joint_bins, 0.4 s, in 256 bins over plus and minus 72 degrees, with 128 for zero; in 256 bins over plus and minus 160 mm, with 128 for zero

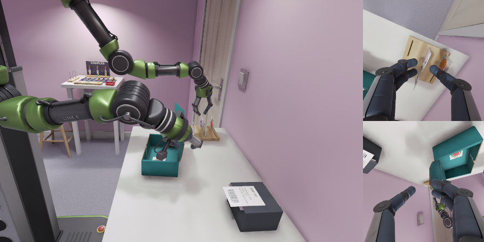R joints 11 -9 113 22 -50 -148, 542 -181 1009, 37 61 -70, -86 52 0, 32, tips 0 -25 146, 12 24 147, -12 24 147. L joints 5 27 66 -9 -55 -165, 694 290 938, -1 -1 -100, 95 30 -1, 24, tips 0 21 145, 12 -21 146, -12 -20 146. Torso joints 757. Base. Camera 455 -700 1304, 12 91 -39, 99 -10 7

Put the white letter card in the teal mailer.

128 128 128 128 128 128 64 128 128 128 128 128 128 128 128 128 128 128 128 128 128 128 48 128 128 128 128 128 128 128 128 128 128 128 128 128
